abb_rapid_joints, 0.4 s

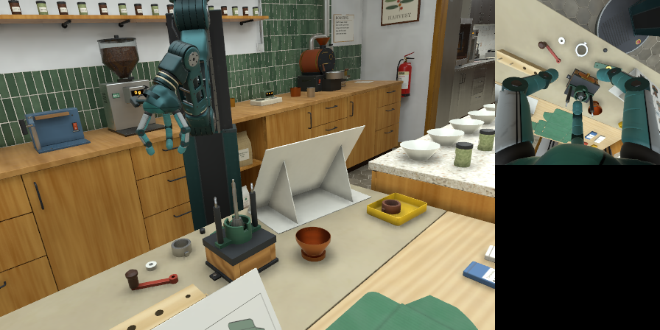R joints 5 11 138 -37 -113 -151, 394 -95 1121, 6 -5 -100, -50 86 -7, 70, tips 0 -43 152, 37 22 152, -37 22 152. Torso joints 834. Base. Camera 1247 50 1334, -95 7 -32, 10 99 -8
MoveAbsJ [4.9,11.0,137.7,-37.3,-113.4,-150.5], vmax, fine, tool0;
g_MoveTo 69.6;
Set_thumb [0.0,-43.0,152.3];
Set_index [37.3,21.5,152.2];
Set_middle [-37.4,21.6,152.4];
Set_torso [834.5];
Set_base [0.0,0.0,0.0];

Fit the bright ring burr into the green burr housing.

MoveAbsJ [5.3,8.4,136.4,-35.4,-109.8,-148.6], vmax, fine, tool0;
g_MoveTo 69.9;
Set_thumb [0.0,-43.3,152.4];
Set_index [37.3,22.1,152.3];
Set_middle [-37.4,22.2,152.4];
Set_base [0.1,0.0,0.0];
